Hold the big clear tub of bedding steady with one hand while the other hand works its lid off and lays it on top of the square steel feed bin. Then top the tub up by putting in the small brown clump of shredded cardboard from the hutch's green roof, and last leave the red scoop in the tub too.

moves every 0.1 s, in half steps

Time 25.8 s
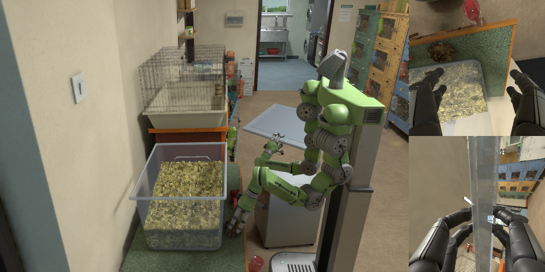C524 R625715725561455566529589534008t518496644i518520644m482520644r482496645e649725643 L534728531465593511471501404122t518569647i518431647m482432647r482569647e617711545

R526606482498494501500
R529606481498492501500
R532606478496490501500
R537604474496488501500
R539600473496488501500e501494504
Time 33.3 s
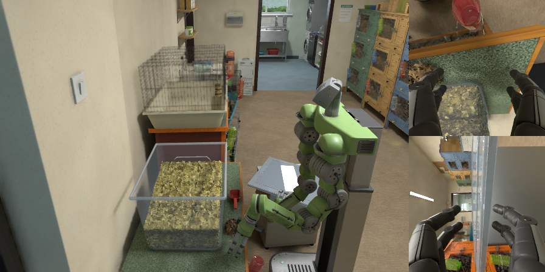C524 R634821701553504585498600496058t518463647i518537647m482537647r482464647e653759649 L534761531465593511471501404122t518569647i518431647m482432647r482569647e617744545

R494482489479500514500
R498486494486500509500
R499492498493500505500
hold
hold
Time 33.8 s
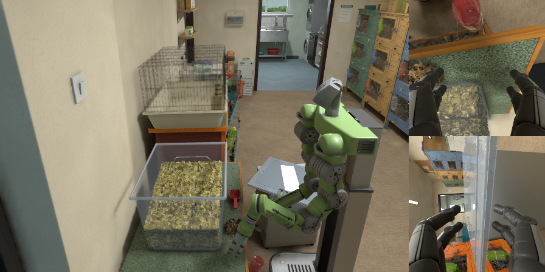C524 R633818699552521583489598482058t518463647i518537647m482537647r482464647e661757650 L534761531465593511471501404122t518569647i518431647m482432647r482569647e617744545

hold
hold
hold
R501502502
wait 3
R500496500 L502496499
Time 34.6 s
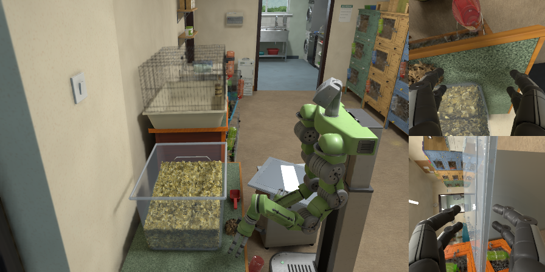C524 R633818699552521583489598483058t518463647i518537647m482537647r482464647e660757650 L534761531465593511471501404122t518569647i518431647m482432647r482569647e617744545

R500488500e498486501 L502488499e500490500
R502476499e496472499 L502476499e502476499
R502464499e496460499 L501462502e503462501
R502454499e500456500 L503454501e500456500
R500444500e506452500 L502442499e497450499
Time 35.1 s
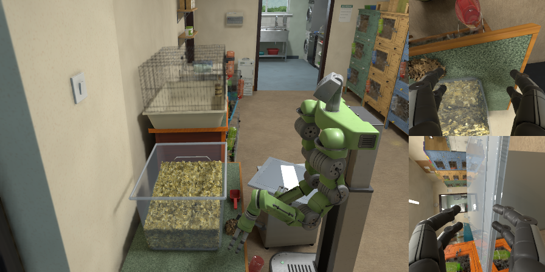C524 R633811699552521583489598483058t518463647i518537647m482537647r482464647e660750650 L534754531465593511471501404122t518569647i518431647m482432647r482569647e617737545

R500442500e506452500 L502440499e497448499
R502450499e502454499 L503450501e500452500
R502456499e498454501 L500456500e500456500
R501454502e498454501 L500454500e500454500
R500452500e499454498 L500450500e500454500
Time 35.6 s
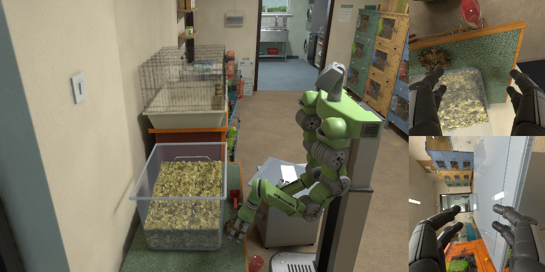C524 R633797699552521583489598482058t518463647i518537647m482537647r482464647e661737650 L534741531465593511471501404122t518569647i518431647m482432647r482569647e617724545

R502456499e498456501 L503454501e502456499
R502454499e500456500 L502454499e500456500
R501456502e497456499 L502456499e502456499
R501454502e500454500 L502454499e500454500
R502454499e498454501 L503454501e502454499
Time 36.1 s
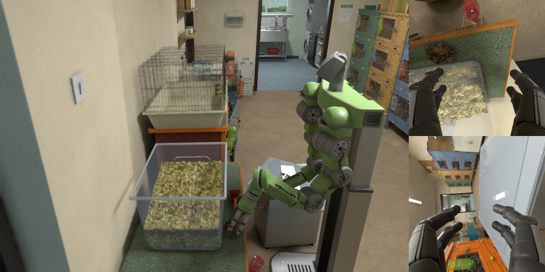C524 R632785699552521583489598482058t518463647i518537647m482537647r482464647e661726650 L534729531465593511471501404122t518569647i518431647m482432647r482569647e617712545

R502454499e500454500 L500452500e500454500
R502460499e496456499 L500458500e502456499
R500468500e491458499 L502466499e504462501
R500480500e491472499 L503480501e505476502
hold
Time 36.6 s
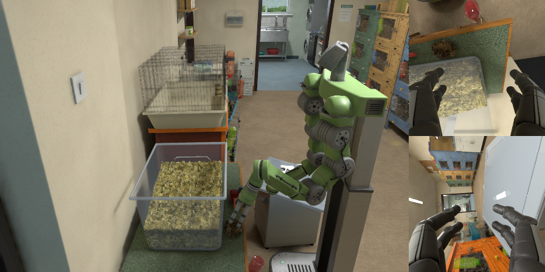C524 R632776699552521583489598483058t518463647i518537647m482537647r482464647e660715650 L534720531465593511471501404122t518569647i518431647m482432647r482569647e617702545

hold
hold
hold
R496498495497496499500t500502500i500498500m500498500r500502500 L504502505500498500500
R488498489495492498500t500505500i500495500m500495500r500505500 L504508511499496498500
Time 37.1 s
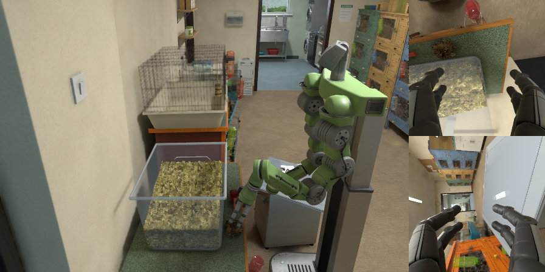C524 R632776699551521583490598482057t518463647i518537647m482537647r482464647e660715650 L534720531465593511472501404122t518569647i518431647m482432647r482569647e618702545

R476496481490486497500t500505500i500495500m500495500 L507518521501494496500
R466494476486480496500t500501500i500498500m500498500r500502500 L509526531501494496500
R457490469483474493500t500508498i500488497m500488497r500512497 L511534543500492494500
R451488464480472492500t500502500i500498500m500498500r500501500 L511540554497490492500
R451488462480470490500t500506499i500491498m500491498r500508498 L513544561499486490500
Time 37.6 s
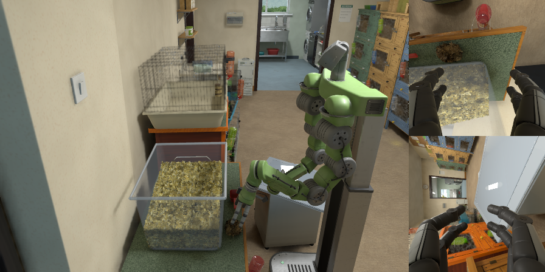C524 R620774691533531589501594466041t518471646i518528646m482528646r482473646e661714656 L536729542470595507480501402122t518569647i518431647m482432647r482569647e621705548

R450488461480468490500t500497501i500504501m500504501r500496501 L515546565499486490500
R452486460480470490500 L513548566499488492500
R449484459480470492500r500495501 L511550566499488492500
R450484456480470492500t500499500 L508548565499486492500
R450482454480468490500 L504546564499486492500
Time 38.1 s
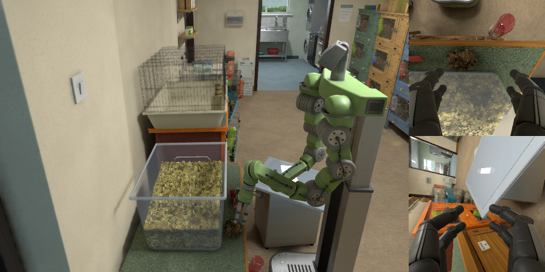C524 R607771680512546588520586453046t518469647i518531647m482531647r482470646e660713661 L539742559478597502493501400122t518569647i518431647m482432647r482569647e624709551

R450480454481468490500 L501544561499488492500
R450480454482468492500 L495540557500488494500
R448480450480468492500 L491534548501490496500
R448480450480468490500 L489526536501492496500
R450480450481468490500 L492516524501494497500
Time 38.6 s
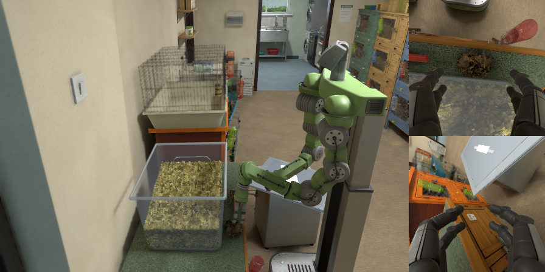C524 R593766667492561579542574448046t518469647i518531647m482531647r482469646e658713663 L537751571483599499502500400122t518569647i518431647m482432647r482569647e620710554

R450478448482468492500 L496510514500496500500
R451478447482468492500 L500504506
R451478447481468490500
R454478448481468490500
R453476447480468490500
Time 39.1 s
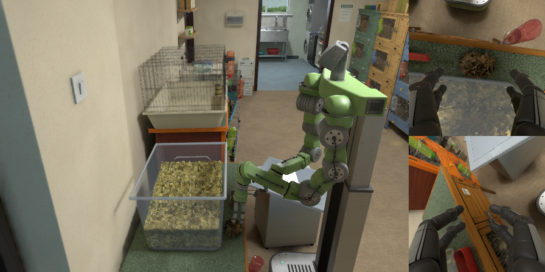C524 R579761653477574564563561452046t518469647i518531647m482531647r482469647e654713661 L536752573483599499503500400122t518569647i518431647m482432647r482569647e619710554

R454476448480468492500
R454476448480468492500
R453476447482468492500
R453478447482468492500
R452478449480468492500
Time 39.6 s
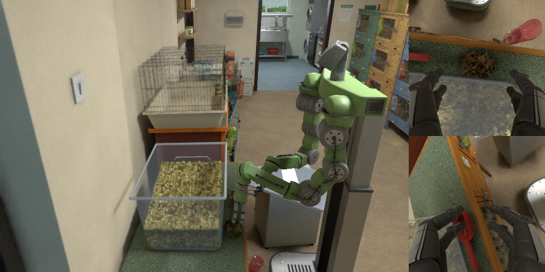C524 R566756638469585542580547464046t518469647i518531647m482531647r482469647e649714656 L536752573483599499503500400122t518569647i518431647m482432647r482569647e619710554

R452478449480468492500
R454478448480468492500
R453480447480468492500
R454480448480468492500
R457482450481468494500
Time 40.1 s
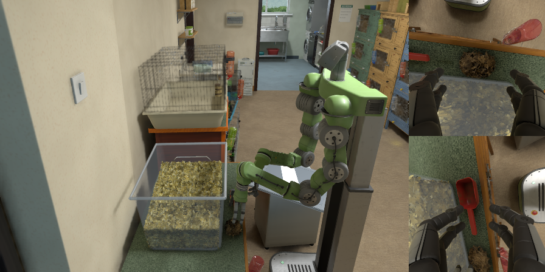C524 R554751624467593517592536481046t518469647i518531647m482531647r482469647e640714649 L536752573483599499503500400122t518569647i518431647m482432647r482569647e619710554

R460482455483470495500
R468486463485474495500
R478488474489482498500
R488494483493490498500
hold
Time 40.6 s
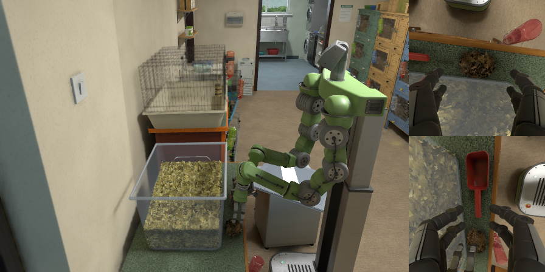C524 R547749616469595502595531494046t518469647i518531647m482531647r482469647e633714646 L536752573483599499503500400122t518569647i518431647m482432647r482569647e619710554

R499498498498498501500
hold
hold
L500506500
L500514500
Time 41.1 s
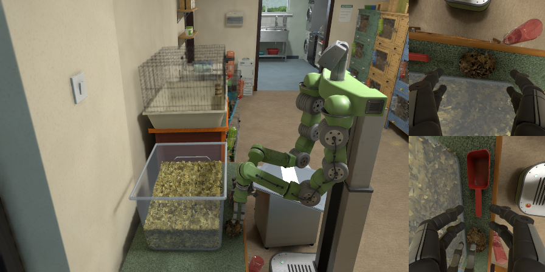C524 R547749615468595502595532495046t518469647i518531647m482531647r482469647e632714646 L536752573483599499503500400122t518569647i518431647m482432647r482569647e619711554

L499528498
L499540498
L499552498
L497556499
L496554499
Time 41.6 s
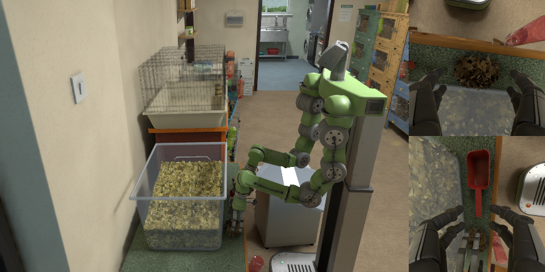C524 R547749616468595502595532494046t518469647i518531647m482531647r482469647e633714646 L535765572483599499503500400122t518569647i518431647m482432647r482569647e620712554

L496546499
L497534499
L500526500
L500516500
L500510500
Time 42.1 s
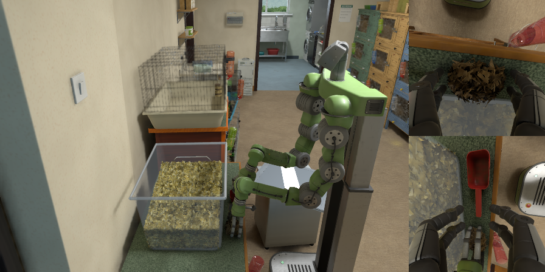C524 R547749616468595502595532494046t518469647i518531647m482531647r482469647e633714646 L534773572483599499503500400122t518569647i518431647m482432647r482569647e620713554

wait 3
Lt500495500i500504500m500504500r500495500
hold
Lm500504500
Lt500497500i500504500m500504500r500496500
Li500504500r500496500
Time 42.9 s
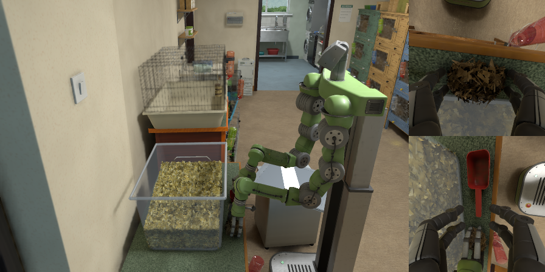C524 R547749616468595502595532494046t518469647i518531647m482531647r482469647e633714646 L534773572483599499503500400112t518563647i518435647m482438647r482562647e620713554

Lt500498500i500504500m500503500r500496500
Lt500497500i500504500m500503500r500496500
Lt500497500i500505500m500503500r500496500
Lt500497500i500505500m500504500r500496500
Lt500497500i500505500r500496500
Lt500497500i500505500m500504500r500496500
Lt500497500i500505500m500504500r500496500
Lt500497500i500506500r500495500
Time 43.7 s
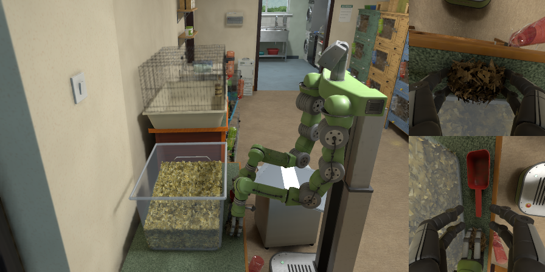C524 R547749616468595502595532494046t518469647i518531647m482531647r482469647e632714646 L534773572483599499503500400098t518557647i518443646m482445647r482553647e620713554

Lt500496500i500506501m500504500r500495500
L502500499500500500500t500496500i500506501m500504500r500495500
Lt500496500i500506501r500501500
Lt500497500i500501500m500499500
Lt500496500
Lt500499500i500504500m500503500r500496500
Lt500496500i500510501m500510500r500490500
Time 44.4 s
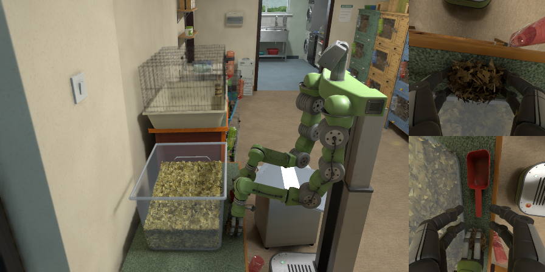C524 R547749616468595502595532494046t518469647i518531647m482531647r482469647e632714646 L534773572483599500503500400090t518552647i518446646m482447647r482551647e620713554

Lt500492501i500517501m500515500r500485500
Lt500491500m500515500
Lr500486500
hold
Li500515500
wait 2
L502494499
L504486501
L504468501
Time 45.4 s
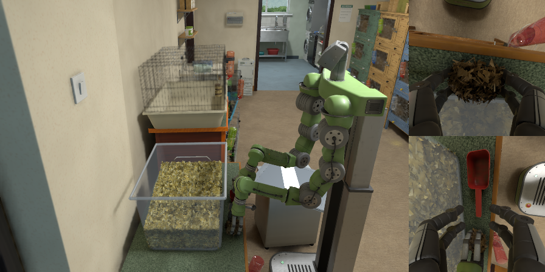C524 R546749616468595502595532494046t518469647i518531647m482531647r482469647e632714646 L535771572483599500503500400086t518550647i518448647m482450647r482549647e620713554

L509450501
L511426500
L515408501
L520398501499500504500
L522392501500500506500
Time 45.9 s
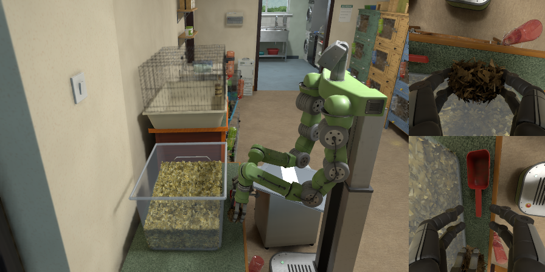C524 R547749616468595502595532494046t518469647i518531647m482531647r482469647e633714646 L538753572481598500503500400086t519550647i518448647m482450647r482549647e621711553

L525390499501500510500
L527388499502502512500
L529388498501502515500
L527388499502502516500
L523390498502502518500
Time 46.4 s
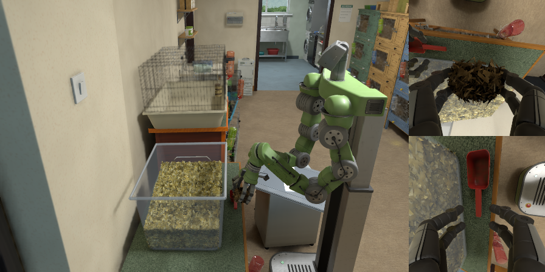C524 R547749616468595502595532494046t518469647i518531647m482531647r482469647e632714646 L544721572468595502502502400086t519550647i518448647m482450647r482549647e625706553

Re500502500 L518390498505502520500e511460496
Re500504500 L508390499505504520500e509448497
Re500504500 L496390499502504518500e500444500
Re500504500 L477396500502502518500e480444505
Re500504500 L460404501503502516500e461450510
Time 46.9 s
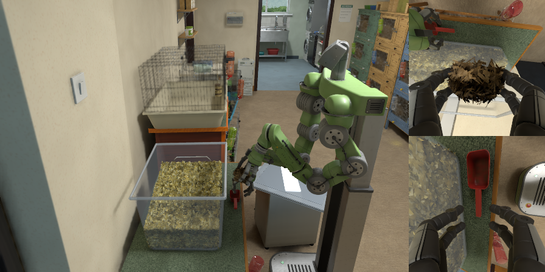C524 R547749616468595502595532494046t518469647i518531647m482531647r482469647e632715646 L542693572452588506498506400086t519550647i518448647m482450647r482549647e626693553

L440418504504500511500
L422432507
L406450506
L398466505501500497500
L395488503499500492500
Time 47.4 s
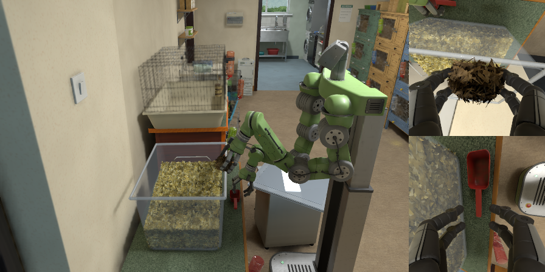C524 R546749616468595502595532494046t518469647i518531647m482531647r482469647e632715645 L519680573452587507498507400086t518550647i518448647m482450647r482549647e604681557

L395508503498498488500
L400532504497498486500
L405550502497498484500
L416568502496498482500
L424580502496498482500
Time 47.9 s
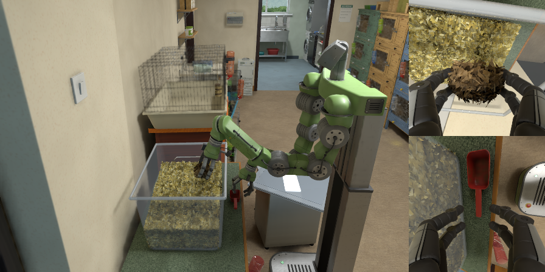C524 R546749616468595502595532494046t518469647i518531647m482531647r482469647e632715646 L495692573467594503501504400086t518550647i518448647m482450647r482549647e581674560

L430588501497498484500
L436592499497498484500
L440594498497498486500
L444594499498498488500
L456588501499498492500
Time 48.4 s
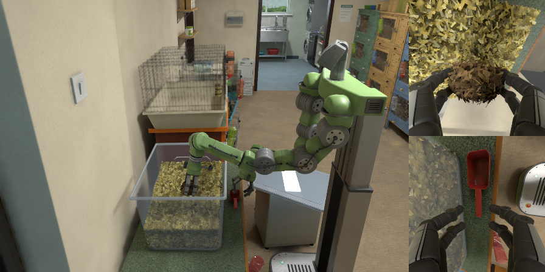C524 R546749616468595502595532494046t518469647i518531647m482531647r482469647e632715646 L478715573481598500503500400086t518550647i518448647m482450647r482549647e566672561

L467580501500500494500
L477568502499500498500
L485556501
L494548500
L496538501
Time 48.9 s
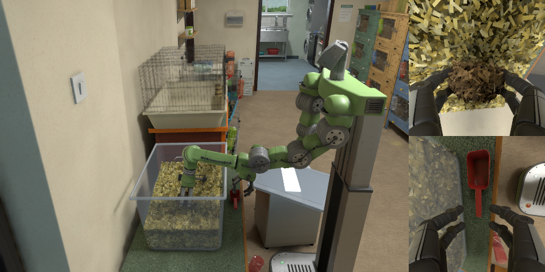C524 R547749616468595502595532494046t518469647i518531647m482531647r482469647e632715646 L473731573483599499503500400086t518550647i518448647m482450647r482549647e560670562

L498526501
L501516502500500500500
hold
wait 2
Lt500496500i500507500m500507500r500493500
Lt500499500i500500501m500500501r500500501
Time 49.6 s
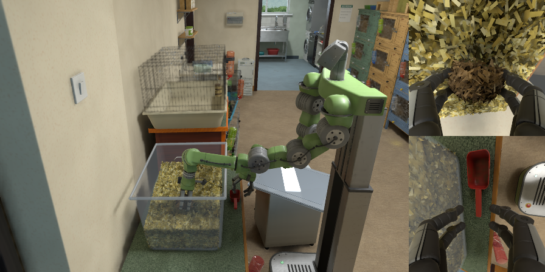C524 R547749616468595502595532494046t518469647i518531647m482531647r482469647e632715646 L473734573484599499503500400086t519551647i518448647m482450647r482549647e560670562

Lt500501500i500499500m500499500r500501500
Lt500501500i500498500m500498500r500501500
Lt500502500i500498500m500498500r500501500
Lt500503500i500497500m500497500r500502500
Lt500509500i500490500m500492500r500510500
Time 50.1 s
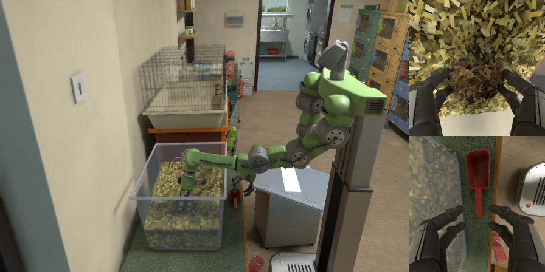C524 R547749615468595502595532494046t518469647i518531647m482531647r482469647e632715646 L473734573484599500503500400092t519555647i518447647m482446647r482553647e560670562

Lt500509500i500486499m500491499r500511499
Lt500506500i500485499r500508500
Li500487498
L503502501i500490498m500499500
hold
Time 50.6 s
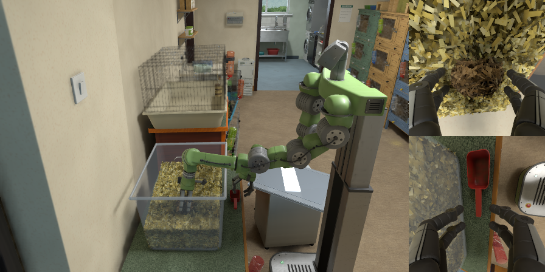C524 R547749615468595502595532494046t518469647i518531647m482531647r482469647e632715646 L473734573483599500503500400112t519562647i518434647m482438646r482563647e560670561

L504498501
L504492501i500497499
L506480500
L508466499i500506501
L512454498501500502500i500507501
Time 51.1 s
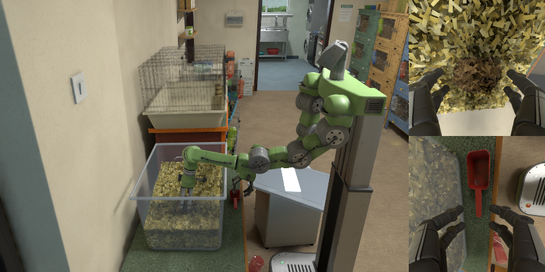C524 R546749616468595502595532494046t518469647i518531647m482531647r482469647e632715646 L474729573483599500503500400114t519563647i518432646m482438646r482563647e561671562

L515440495500500506500i500507501
L519428489500500513500
L524420483502500518500
L530412477504498524500
L539410471504498528500
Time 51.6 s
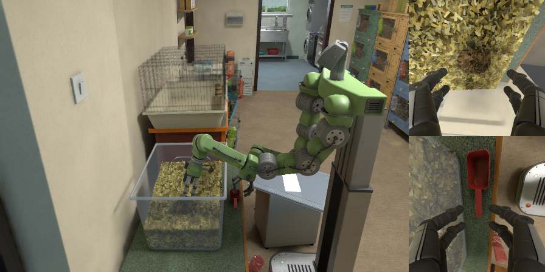C524 R547749616468595502595532494046t518469647i518531647m482531647r482469647e632715646 L479709569468595502504503400109t519563647i518437647m482438646r482563647e569677559

L548408468503500531500
L554412468503500531500
L559416468503500531500
L566420470503500531500
L570422471503500531500
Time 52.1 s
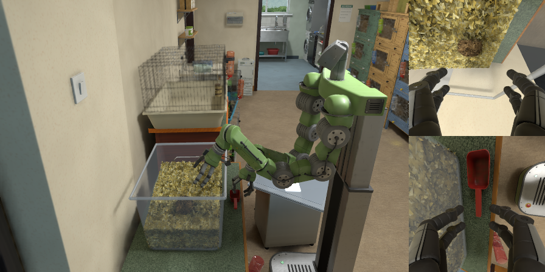C524 R547749615468595502595532494046t518469647i518531647m482531647r482469647e632715646 L493687561442581504502506400109t519563647i518438647m482438646r482563647e586686555

L572424470500500530500
L573426472500500530500
L573426472502500529500
L569432473501498525500
L560442479501498521500
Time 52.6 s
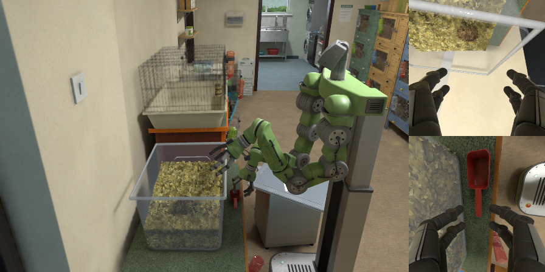C524 R547749615468595502595532494046t518469647i518531647m482531647r482469647e632715646 L509669554424565504501507400109t519563647i518438647m482438647r482563647e600692551

L545456484500500517500
L530470489500500511500
L518484496500500506500
L508494499
L504498499
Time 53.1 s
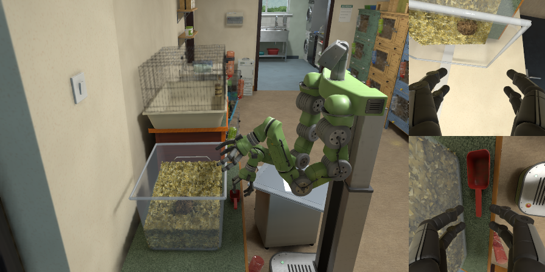C524 R546749615468595502595532494046t518469647i518531647m482531647r482469647e632715645 L516662552419558504500508400109t519563647i518438647m482438647r482563647e605693550

hold
hold
R502506499
R500514500
R494528500
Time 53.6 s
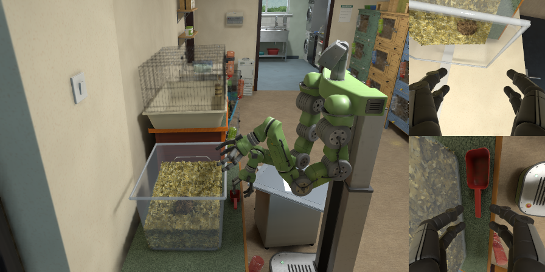C524 R546751615468595502595532494046t518469647i518531647m482531647r482469647e632715646 L516662552419558504500508400109t519563647i518438647m482438646r482563647e605693550

R490540501
R489550500
R489554498
R487550498
R489544500
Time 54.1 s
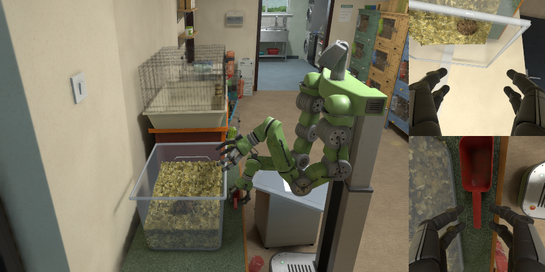C524 R543764615469595502595531494046t518469647i518531647m482531647r482469647e632716645 L516662552419558504500508400109t519563647i518438647m482438646r482563647e604693550

R492534501
R496524501
R498516501
R500508500
R501502502
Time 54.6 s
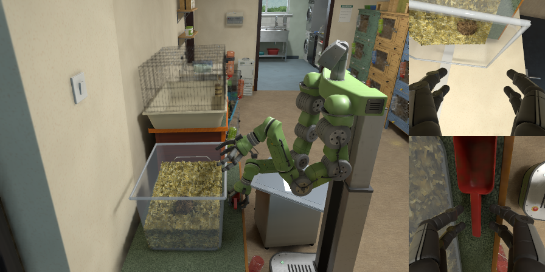C524 R541769615468595502595532494046t518469647i518531647m482531647r482469647e631716645 L516662552419558504500508400109t519563647i518438647m482438646r482563647e605693550

R501500502
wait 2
Rt500503500i500497500m500497500r500503500
Rt500505500i500495500m500495500r500505500
Rt500505500i500495500m500495500
Rt500505500i500495500m500495500r500505500
